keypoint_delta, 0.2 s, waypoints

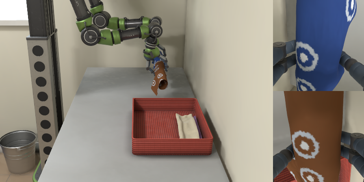R 135 605 1826, 44 90 0, 90 -44 0, 51, tips 0 -34 145, 12 35 147, -12 34 146. L 143 621 2125, 39 92 0, -92 39 -1, 53, tips 0 34 145, 12 -36 147, -12 -36 147. Base. Camera 1587, 0 37 93, 100 0 0

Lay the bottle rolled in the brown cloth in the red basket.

R499498500512494500486507500t500521494i500482496m500483496 L499499501513494499486506500t500479494i500519497m500519497 B500498500
